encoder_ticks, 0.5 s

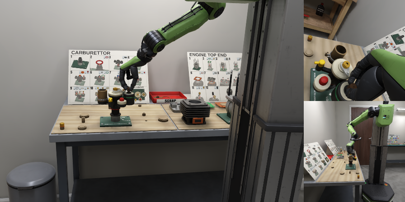R joints -45 59 119 -49 80, 290 -404 153, 1 -1 -100, 88 -48 1, 8, tips 18 34 124, 24 57 124, 6 58 125, -10 41 59. Torso joints 859. Base. Camera 220 719 414, -2 -96 -27, -100 1 4
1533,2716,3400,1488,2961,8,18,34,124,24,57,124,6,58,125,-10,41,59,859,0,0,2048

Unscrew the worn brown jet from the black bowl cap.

1505,2762,3389,1552,2964,0,13,47,119,23,55,123,6,55,123,-10,43,55,859,0,0,2048
